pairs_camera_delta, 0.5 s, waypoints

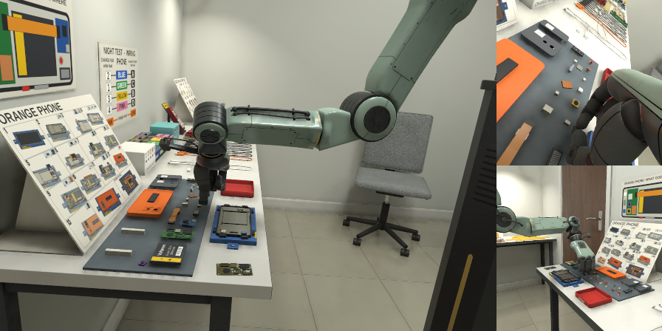R -112 96 909, -8 96 27, 4 -27 96, 0, tips 22 45 129, 24 67 131, 8 53 77, -14 50 69. Base. Camera 376, 8 -96 -27

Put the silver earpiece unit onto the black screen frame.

position x=+54 y=+24 z=-84 rotation rx=-0.2 ry=+1.8 rz=+0.4 thumb thumb_x=+1 thumb_y=+5 thumb_z=-2 index index_x=+1 index_y=-4 index_z=-2 middle middle_x=+0 middle_y=+1 middle_z=-1 ring ring_x=+0 ring_y=+2 ring_z=-2 | base forward=+0 left=+0 turn_left=+0.0
